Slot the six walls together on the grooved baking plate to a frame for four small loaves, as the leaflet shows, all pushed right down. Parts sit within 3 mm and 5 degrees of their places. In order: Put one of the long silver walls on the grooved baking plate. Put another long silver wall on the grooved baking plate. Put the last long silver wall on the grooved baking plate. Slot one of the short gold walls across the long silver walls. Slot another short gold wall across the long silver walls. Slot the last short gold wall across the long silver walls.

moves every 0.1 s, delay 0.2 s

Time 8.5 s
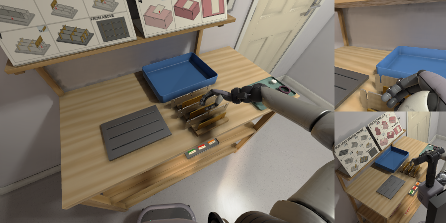C553 R540623348431564467454497589019t512523604i518555605m503555605r490556602e598573274 E496553

R501528497t500504499r500499500
R499525499t500498500i500501500m500499500
R499517499500500500500t500499501i500500501
hold
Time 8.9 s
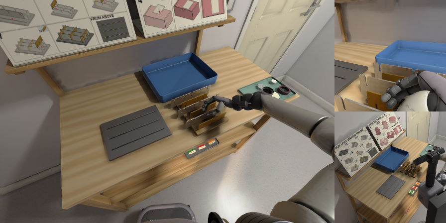C553 R543632346431564467455497589014t513527604i518554605m504554605r490554602e598576274 E496553

Ri500499500
R499500500t500504500i500495500m500496500r500496500
Rt500506500i500493500m500495500r500495500
Rt500506500m500495500r500495500
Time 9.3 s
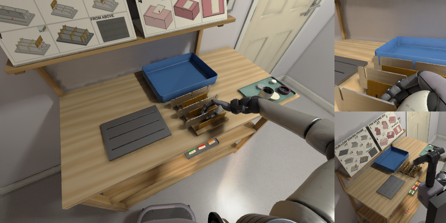C553 R543635346431564467455497589016t513525605i518553606m504553605r490554602e598577275 E496553

Rt500506500i500493500m500495500r500495500
Rt500506500i500494500m500495500r500495500
Rt500506500i500495499m500495500r500495500
Rt500506498i500494498m500499499r500492500
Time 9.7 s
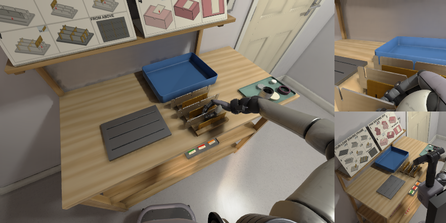C553 R543635346431564467455497589002t513532605i518546606m504547606r490547602e598577275 E496553

Rt502517492i499489495m500497497r500494499
Rt503528485i498484492m500494495r501495498
Rt504530483i498483491m500493496r501493497
Rm501494498r501494497
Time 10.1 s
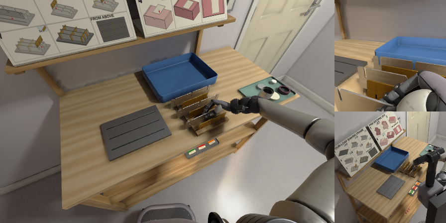C553 R543635346431564467455497589000t513533605i518544606m503545604r489543603e598577275 E496553

Rt504528485i497482492
Rr502493497
Rm500494497
hold
